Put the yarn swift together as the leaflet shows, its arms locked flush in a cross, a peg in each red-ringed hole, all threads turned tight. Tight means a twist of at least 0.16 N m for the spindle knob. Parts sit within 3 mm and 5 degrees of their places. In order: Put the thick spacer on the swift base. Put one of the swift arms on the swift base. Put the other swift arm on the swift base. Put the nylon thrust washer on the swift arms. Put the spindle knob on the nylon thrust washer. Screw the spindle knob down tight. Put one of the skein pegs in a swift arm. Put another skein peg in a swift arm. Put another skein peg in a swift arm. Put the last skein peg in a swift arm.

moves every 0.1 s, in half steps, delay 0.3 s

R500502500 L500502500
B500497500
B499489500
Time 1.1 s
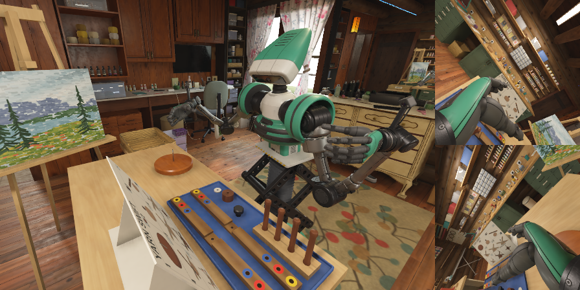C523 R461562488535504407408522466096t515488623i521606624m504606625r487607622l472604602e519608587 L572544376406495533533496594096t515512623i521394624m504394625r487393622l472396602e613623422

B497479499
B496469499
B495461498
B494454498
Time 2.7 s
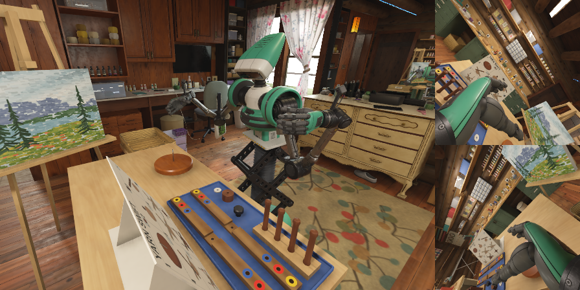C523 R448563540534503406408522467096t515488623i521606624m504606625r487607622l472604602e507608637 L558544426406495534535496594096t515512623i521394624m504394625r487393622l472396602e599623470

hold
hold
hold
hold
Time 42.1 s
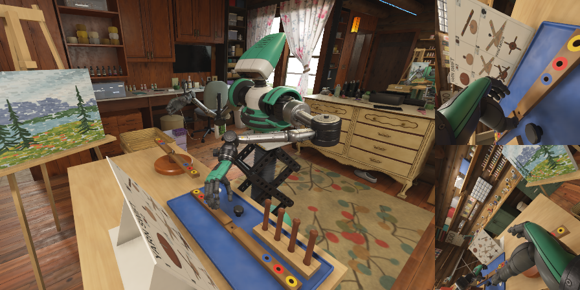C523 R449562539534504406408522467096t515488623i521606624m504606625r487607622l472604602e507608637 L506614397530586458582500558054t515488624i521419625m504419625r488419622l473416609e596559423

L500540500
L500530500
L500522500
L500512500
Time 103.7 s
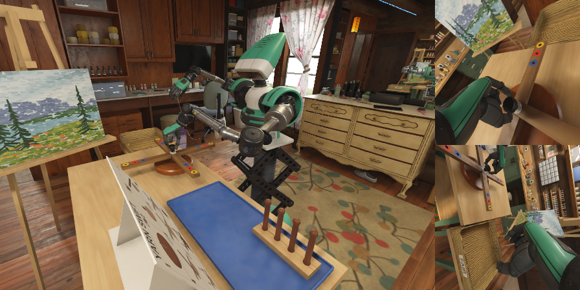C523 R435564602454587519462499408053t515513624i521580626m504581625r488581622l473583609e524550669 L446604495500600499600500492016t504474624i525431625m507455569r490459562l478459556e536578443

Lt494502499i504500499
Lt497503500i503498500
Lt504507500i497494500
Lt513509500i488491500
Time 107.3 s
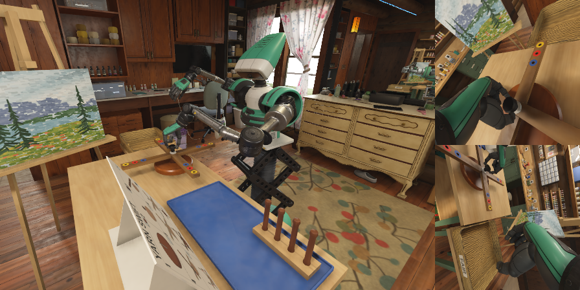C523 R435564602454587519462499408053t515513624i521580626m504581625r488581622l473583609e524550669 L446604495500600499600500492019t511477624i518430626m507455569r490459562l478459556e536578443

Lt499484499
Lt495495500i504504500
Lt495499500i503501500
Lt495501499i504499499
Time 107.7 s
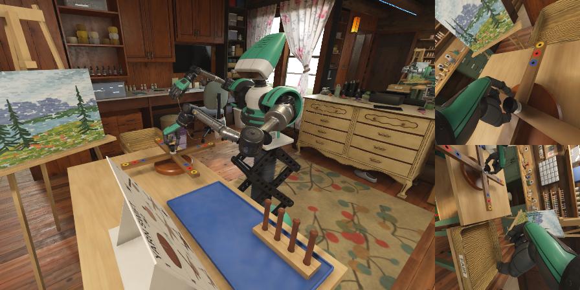C523 R435564602454587519462499408053t515513624i521580626m504581625r488581622l473583609e524550669 L446604495500600499600500492013t501472624i528433626m507455569r490459562l478459556e536578443

Lt499503500i502497500
Lt506507500i495493499
Lt514510500i487491500
Lt518509500i482492500
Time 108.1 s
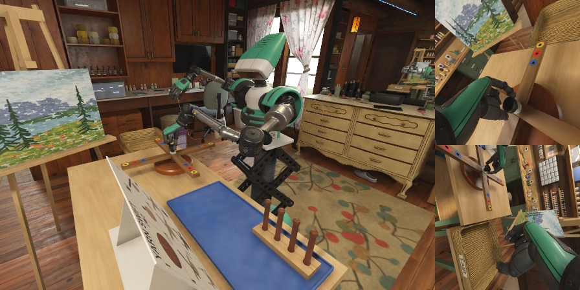C523 R435564602454587519462499408053t515513624i521580626m504581625r488581622l473583609e524550669 L446604495500600499600500492010t494470624i534435626m507455569r490459562l478459556e536578443

Lt515504500i486497500
Lt508497499i492504499
Lt503490499i498511499
Lt501487498i500513498
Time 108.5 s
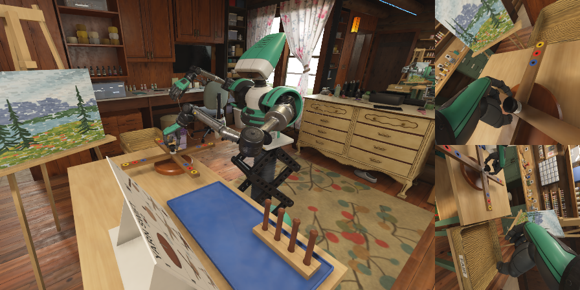C523 R435564602454587519462499408053t515513624i521580626m504581625r488581622l473583609e524550669 L446604495500600499600500492023t506479625i523426626m507455569r490459562l478459556e536578443

Lt499489498i502512498
Lt497489498i503511498
Lt496488498i505511498
Lt495487498i506512498
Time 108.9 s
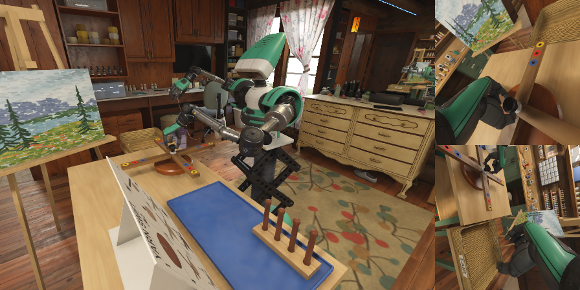C523 R435564602454587519462499408053t515513624i521580626m504581625r488581622l473583609e524550669 L446604495500600499600500491020t514477624i515429625m507455569r490459562l478459556e536578443

Lt494486498i506513497
Lt495485498i506514497
Lt496484498i504515497
Lt498484499i502515497
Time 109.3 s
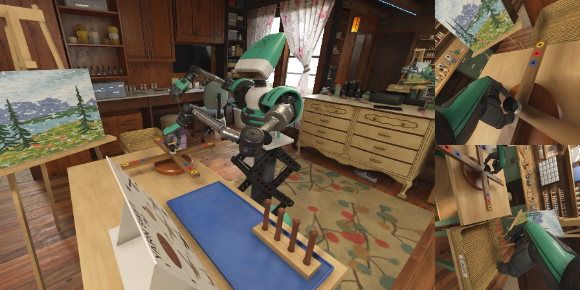C523 R435564602454587519462499408053t515513624i521580626m504581625r488581622l473583609e524550669 L446604495500600499600500492019t510476624i519430626m507455569r490459562l478459556e536578443

Lt500485499
Lt496497500i503503500
Lt495501500i504500500
Lt496502500i503498500
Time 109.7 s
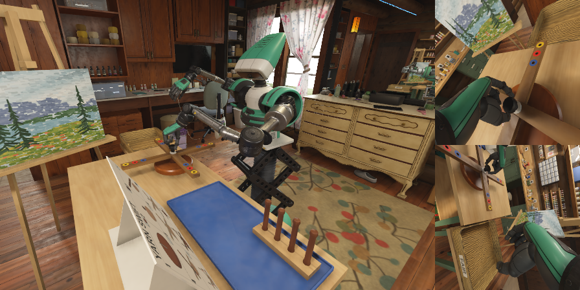C523 R435564602454587519462499408053t515513624i521580626m504581625r488581622l473583609e524550669 L446604495500600499600500492011t500471624i530434626m507455569r490459562l478459556e536578443

Lt502505500i498495500
Lt511509500i490491500
L502502500t517510500i483491500
Lt517507500i483494500
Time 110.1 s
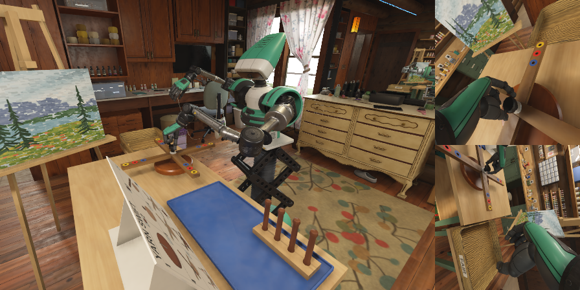C523 R435564602454587519462499408053t515513624i521580626m504581625r488581622l473583609e524550669 L446604495500600499600500492011t494471624i535435626m507455569r490459562l478459556e536578443

Lt511500499i490501499
Lt505492499i496509499
Lt502487498i500513498
Lt499488498i502513498
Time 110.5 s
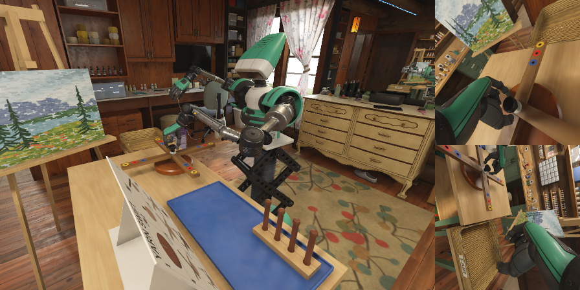C523 R435564602454587519462499408053t515513624i521580626m504581625r488581622l473583609e524550669 L446604495500600499600500492025t510480624i519425626m507455569r490459562l478459556e536578442

Lt498489498
Lt497489498i504512498
Lt495488498i505512497
Lt494487498i506513497
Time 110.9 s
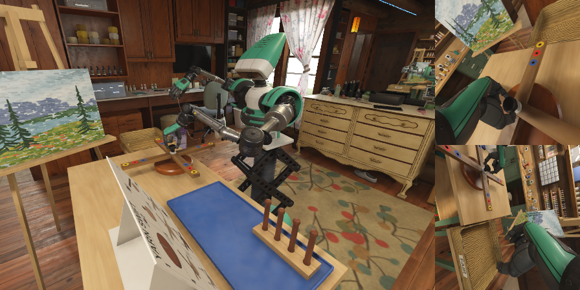C523 R435564602454587519462499408053t515513624i521580626m504581625r488581622l473583609e524550669 L446604495500600499600500491020t514476624i515429625m507455569r490459562l478459556e536578442

Lt494486498i506514497
Lt495485499i505515498
Lt497484499i503515497
Li501515497
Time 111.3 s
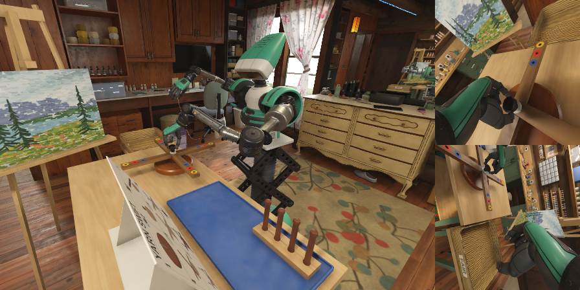C523 R435564602454587519462499408053t515513624i521580626m504581625r488581622l473583609e524550669 L446604495500600499600500492018t508476624i520429625m507455569r490459562l478459556e536578442

Lt496498500i504505499
Lt495503500i504501500
Lt495504500i504499500
Lt499505500i500496500
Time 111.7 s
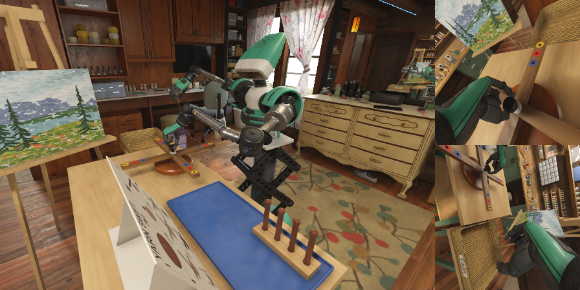C523 R435564602454587519462499408053t515513624i521580626m504581625r488581622l473583609e524550669 L446604495500600499600500492010t499469624i529434626m507455569r490459562l478459556e536578443

Lt507508500i493493500
Lt515510500i485491500
Lt518509500i482493500
Lt513503500i487498500
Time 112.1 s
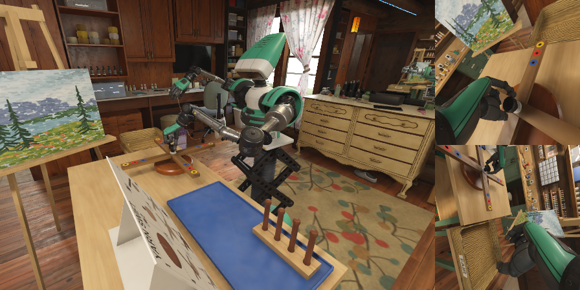C523 R435564602454587519462499408053t515513624i521580626m504581625r488581622l473583609e524550669 L446604495500600499600500492011t494471624i535434626m507455569r490459562l478459556e536578442

L500502500t507495499i494506499
Lt503489498i499512498
Lt502487498i501513498
Lt499489498i502512498
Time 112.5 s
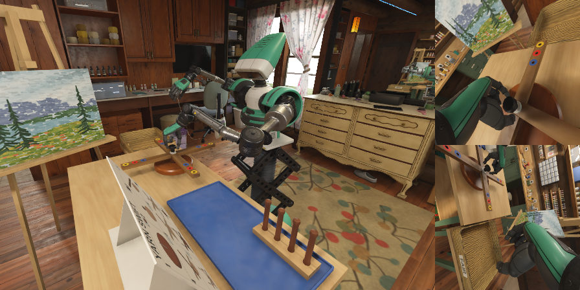C523 R435564602454587519462499408053t515513624i521580626m504581625r488581622l473583609e524550669 L446604495500600499600500491025t512480625i516425626m507455569r490459562l478459556e536578442

Lt497489498i503511498
Lt496488498i505512497
Lt495487498i506513497
Lt494486498i506513497
Lt495485499i505514498
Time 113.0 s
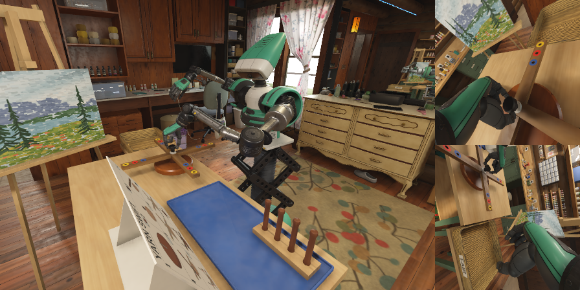C523 R435564602454587519462499408053t515513624i521580626m504581625r488581622l473583609e524550669 L446604495500600499600500492020t513477624i515429626m507455569r490459562l478459556e536578442

Lt497484499i504515498
Lt498485499i502515497
Lt501486499i500514497
Lt496499500i504502500
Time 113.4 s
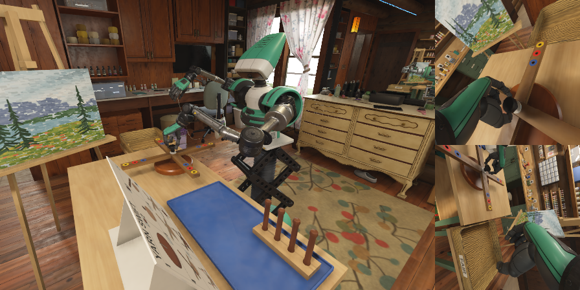C523 R435564602454587519462499408053t515513624i521580626m504581625r488581622l473583609e524550669 L446604495500600499600500492016t504474624i525431626m507455569r490459562l478459556e536578443

Lt495502500i504499500
Lt497503500i502498500
Lt503506500i496494499
Lt512509500i488491499
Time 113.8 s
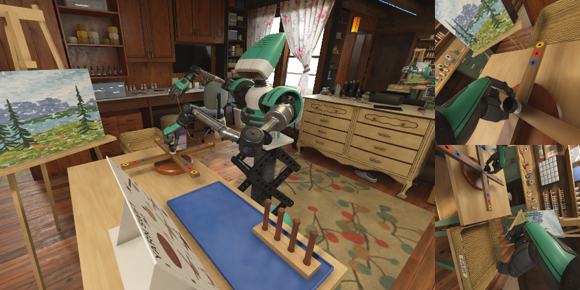C523 R435564602454587519462499408053t515513624i521580626m504581625r488581622l473583609e524550669 L446604495500600499600500492008t497469624i533436626m507455569r490459562l478459556e536578443

Lt518509500i483491500
Lt516506499i485496500
Lt510499499i491503500
Lt504491499i497510499
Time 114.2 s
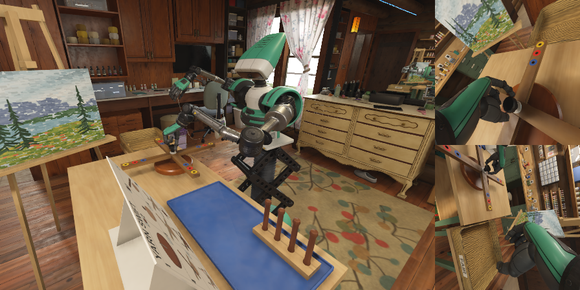C523 R435564602454587519462499408053t515513624i521580626m504581625r488581622l473583609e524550669 L446604495500600499600500492017t499474625i530430625m507455569r490459562l478459556e536578442

Lt502487498i500513498
Lt499489498i502512498
Lt498489498
Lt496489498i504512498
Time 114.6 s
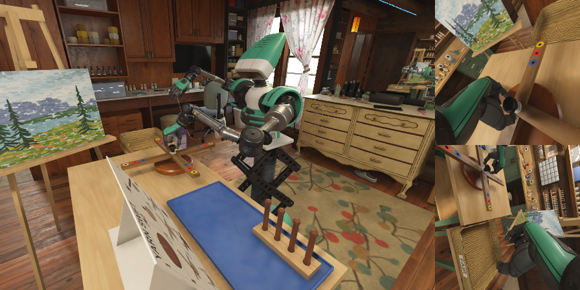C523 R435564602454587519462499408053t515513624i521580626m504581625r488581622l473583609e524550669 L446604495500600499600500491021t514478624i515428625m507455569r490459562l478459556e536578442

Lt495488498i505512497
Lt494487498i507513497
Lt494486498i506514497
Lt495485499i505515498
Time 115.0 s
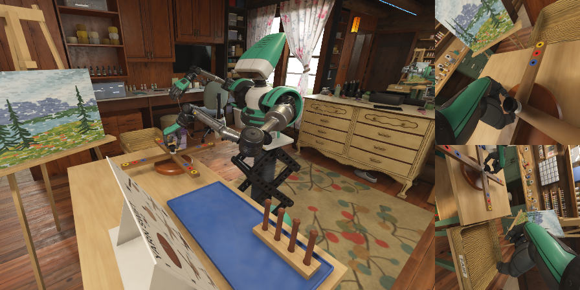C523 R435564602454587519462499408053t515513624i521580626m504581625r488581622l473583609e524550669 L446604495500600499600500492019t512476624i517429626m507455569r490459562l478459556e536578443

Lt497484499i502515497
Li501515497
Lt496497500i503504499
Lt495500500i504501500
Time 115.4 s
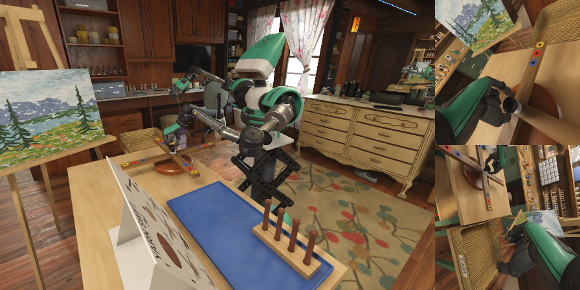C523 R435564602454587519462499408053t515513624i521580626m504581625r488581622l473583609e524550669 L446604495500600499600500492013t501472624i528433626m507455569r490459562l478459556e536578443

Lt496502500i503499500
Lt501504500i499496500
Lt509508500i491492500
Lt516510500i484490500
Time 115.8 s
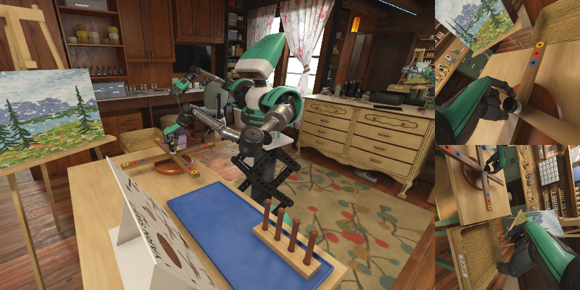C523 R435564602454587519462499408053t515513624i521580626m504581625r488581622l473583609e524550669 L446604495500600499600500492010t494470624i534436626m507455569r490459562l478459556e536578443

Lt518508500i483493500
Lt512502499i488500499
Lt506494499i495507499
Lt502488498i499512498
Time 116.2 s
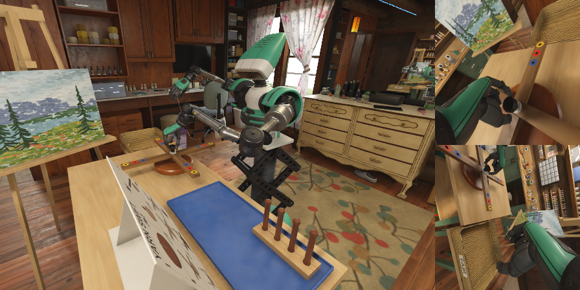C523 R435564602454587519462499408053t515513624i521580626m504581625r488581622l473583609e524550669 L446604495500600499600500492022t506478625i523426626m507455569r490459562l478459556e536578442

Lt499488498i502513498
Lt498489498
Lt497489498i504512498
Lt496488499i505512498
Lt495487499i506513498
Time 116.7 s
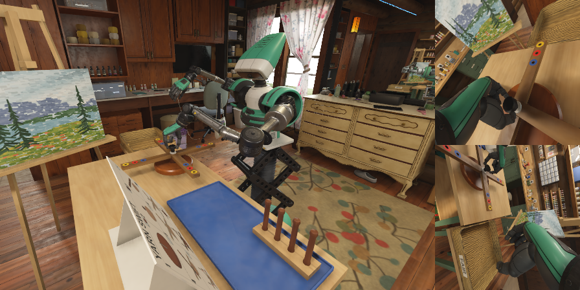C523 R435564602454587519462499408053t515513624i521580626m504581625r488581622l473583609e524550669 L446604495500600499600500491020t514477624i514429625m507455569r490459562l478459556e536578442

Lt495486498i506514497
Lt495485498i505515497
Lt497485499i504515497
Lt499485499i501515497
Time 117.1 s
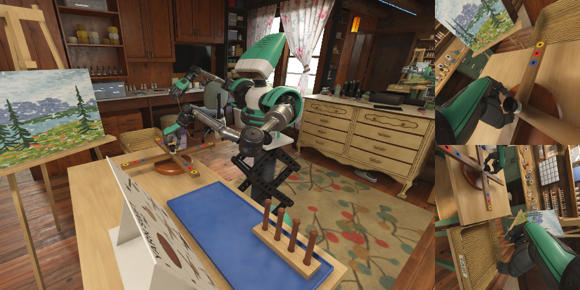C523 R435564602454587519462499408053t515513624i521580626m504581625r488581622l473583609e524550669 L446604495500600499600500492018t508476625i520429626m507455569r490459562l478459556e536578443

Lt496496500i503505500
Lt495502500i503501500
Lt495504500i504499500
Lt498504500i501497500
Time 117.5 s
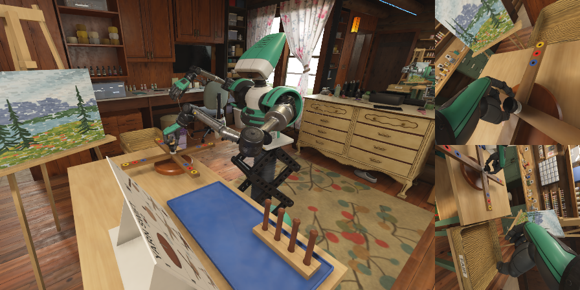C523 R435564602454587519462499408053t515513624i521580626m504581625r488581622l473583609e524550669 L446604495500600499600500492007t499468624i530435626m507455569r490459562l478459556e536578443

Lt505507500i495494500
Lt514509500i487491499
L500502500t518509500i482492500
Lt515505500i486497500
